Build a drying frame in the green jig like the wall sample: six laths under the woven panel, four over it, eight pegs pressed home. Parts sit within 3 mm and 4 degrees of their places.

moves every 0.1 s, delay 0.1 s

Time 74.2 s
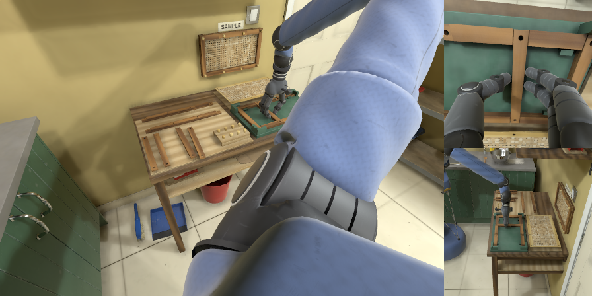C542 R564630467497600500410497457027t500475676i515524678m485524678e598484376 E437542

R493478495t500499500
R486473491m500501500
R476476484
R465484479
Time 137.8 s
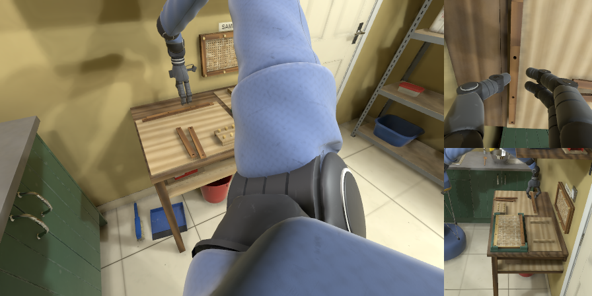C542 R449621482500600501544500410028t500474676i515525678m485525678e511477400 E437542

R487515496
R495509498
R498503498
hold
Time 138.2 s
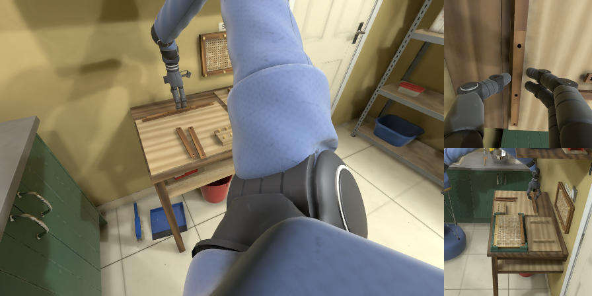C542 R444627481500600501544501410028t500474676i515525678m485525678e506481402 E437542

hold
R501498499
hold
hold
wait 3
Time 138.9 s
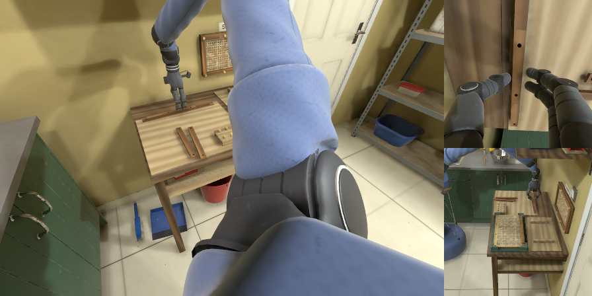C542 R444627481500600501544501410028t500474676i515525678m485525678e506481402 E437542

R501498498
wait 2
R501502499
R500506499
R500510499
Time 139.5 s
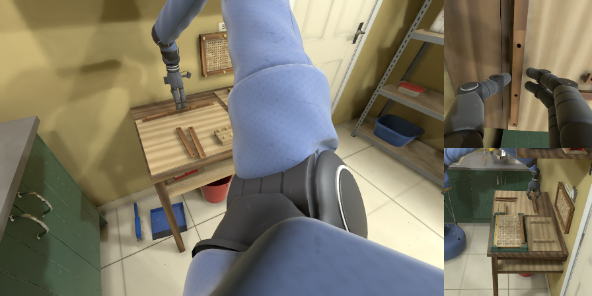C542 R444629481500600501544501410028t500474676i515525678m485525678e506482402 E437542

R500511499
R501509499
R501506499
hold
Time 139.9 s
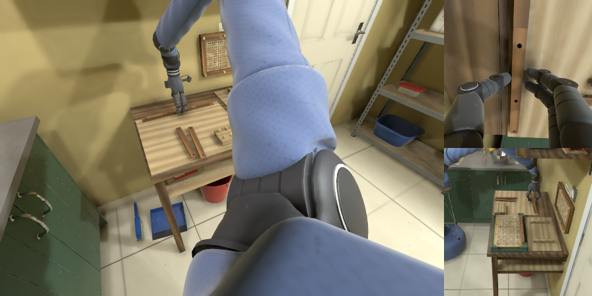C542 R444633481500600501544501410028t500474676i515525678m485525678e506485403 E437542

hold
hold
Rt500503500i500497500m500497500
Rt500504500i500496500m500496500
Rt500504500
